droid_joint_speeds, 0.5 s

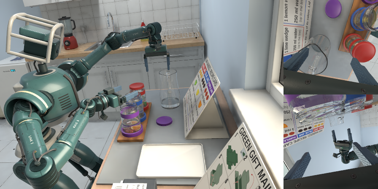R joints 63 53 -64 141 15 -34 -116, 417 -16 244, 62 79 -1, -79 62 1, 104. L joints 123 31 -109 66 -64 101 -57, 541 234 261, 0 0 -100, -100 -1 0, 104. Torso joints 265. Base. Camera 670 -970 637, -18 90 -39, 98 14 -12

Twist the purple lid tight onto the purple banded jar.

[-0.78, -0.08, 0.03, -0.20, -0.84, 0.33, 0.07, 0.05, -0.20, -0.28, -0.05, 0.07, 0.02, -0.32, 0.29, 0.05, -0.004, 0.000, 0.000, 0.000]
